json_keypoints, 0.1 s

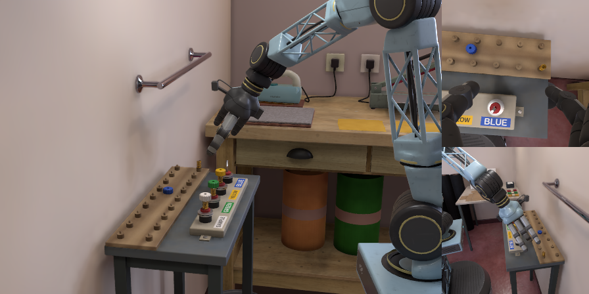R 534 -403 121, 51 -9 -85, -15 -99 1, 105, tips 0 -69 176, 30 122 160, 0 59 178, -30 124 157. Camera 495 1294 607, 2 -96 -28, -100 -2 0
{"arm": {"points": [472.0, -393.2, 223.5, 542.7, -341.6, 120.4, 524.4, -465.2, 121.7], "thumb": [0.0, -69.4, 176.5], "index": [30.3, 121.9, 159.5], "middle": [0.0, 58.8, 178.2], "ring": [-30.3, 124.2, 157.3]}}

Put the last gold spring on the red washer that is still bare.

{"arm": {"points": [484.0, -410.1, 221.4, 551.6, -367.5, 117.1, 535.9, -473.1, 118.5], "thumb": [0.0, -60.4, 175.5], "index": [30.3, 124.4, 157.3], "middle": [0.0, 47.8, 178.2], "ring": [-30.3, 123.6, 157.5]}}
